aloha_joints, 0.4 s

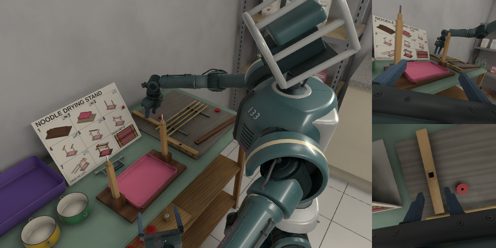R joints 53 43 -48 49 55 -70 28, 585 -485 70, 21 -12 -97, -49 -87 0, 42. L joints 60 55 -124 92 49 61 3, 387 146 123, 38 -92 12, -92 -39 -3, 110. Torso joints 456. Base. Camera 194 700 932, 13 -79 -60, -99 -16 -1
[1.055, 0.960, -2.168, 1.614, 0.858, 1.073, 0.047, 1.00, 0.922, 0.755, -0.844, 0.851, 0.957, -1.228, 0.492, 0.38, 0.456, 0.000, 0.000, 0.000]

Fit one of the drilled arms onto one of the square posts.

[1.056, 0.960, -2.169, 1.615, 0.858, 1.071, 0.048, 1.00, 0.944, 0.651, -0.845, 0.626, 0.947, -1.122, 0.393, 0.38, 0.456, 0.000, 0.000, 0.000]
